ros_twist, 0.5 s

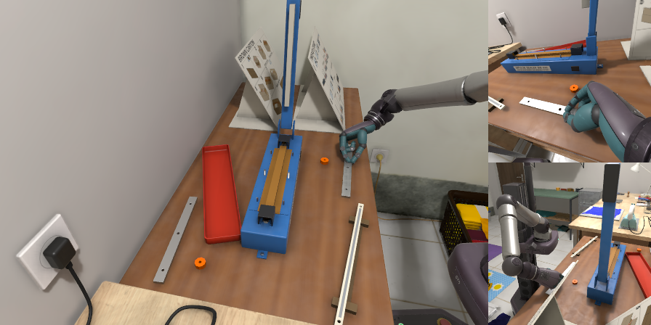R 288 -422 18, 18 71 -69, 96 -26 -2, 0, tips 15 40 122, 17 53 123, 7 43 66, -10 41 59, -21 40 54. Base. Camera 607 360 596, 1 -81 -59, -100 1 -4

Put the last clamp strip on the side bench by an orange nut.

twist: {linear: {x: -0.001, y: 0.000, z: 0.000}, angular: {x: 0.00, y: 0.00, z: 0.00}}
gripper: {position: 0.004}
thumb: {thumb_x: 0.000, thumb_y: -0.007, thumb_z: 0.002}
index: {index_x: -0.001, index_y: 0.013, index_z: 0.003}
middle: {middle_x: 0.000, middle_y: 0.000, middle_z: 0.011}
ring: {ring_x: -0.001, ring_y: 0.000, ring_z: 0.010}
little: {little_x: -0.001, little_y: 0.000, little_z: 0.007}
cmd_vel: {linear: {x: 0.000, y: 0.000}, angular: {z: 0.000}}
